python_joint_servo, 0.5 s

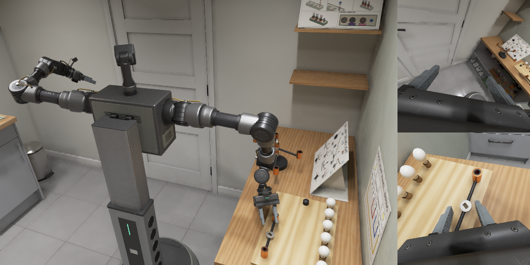R joints 55 97 -125 102 -57 -25 71, -42 -700 92, -56 -31 -77, -48 88 0, 51. L joints 66 110 -46 112 -49 43 -92, 389 507 519, 59 -59 -56, -64 -76 13, 110. Torso joints 871. Base. Camera -1117 -815 1186, 80 33 -50, 35 -94 -5
right.servo_j([0.956, 1.693, -2.183, 1.778, -1.003, -0.429, 1.233])
right.gripper.move(0.051)
left.servo_j([1.153, 1.922, -0.799, 1.962, -0.858, 0.755, -1.600])
left.gripper.move(0.110)
torso.move(0.871)
base.move(0.000, 0.000, 0.000)

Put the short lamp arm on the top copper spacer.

right.servo_j([0.881, 1.596, -2.286, 1.674, -0.816, -0.382, 1.231])
left.servo_j([1.152, 1.921, -0.797, 1.963, -0.859, 0.754, -1.599])
